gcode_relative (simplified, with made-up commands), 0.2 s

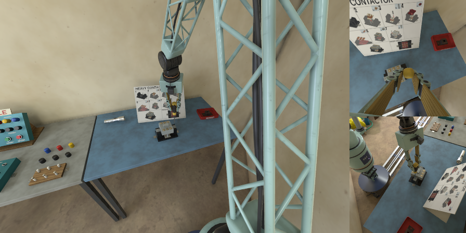R 734 -62 246, 22 -14 -96, -48 -88 2, 32. Base. Head -20 38. Camera 60 180 725, 74 -27 -61, -34 -94 0

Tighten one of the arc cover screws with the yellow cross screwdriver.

G91 G1 X-0.5 Y-1.6 Z-0.1 A0.0 B-0.1 C10.9 S0.0
